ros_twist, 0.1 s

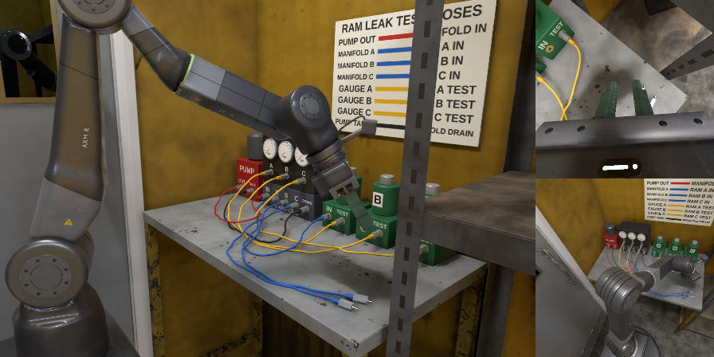R 517 -284 143, 38 -37 -85, -69 -72 1, 22. Base. Camera -31 -711 376, 59 77 -23, 79 -61 0

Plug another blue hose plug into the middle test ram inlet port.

twist: {linear: {x: -0.065, y: -0.001, z: -0.156}, angular: {x: -0.03, y: 0.02, z: -0.70}}
gripper: {position: 0.022}
cmd_vel: {linear: {x: 0.000, y: 0.000}, angular: {z: 0.00}}
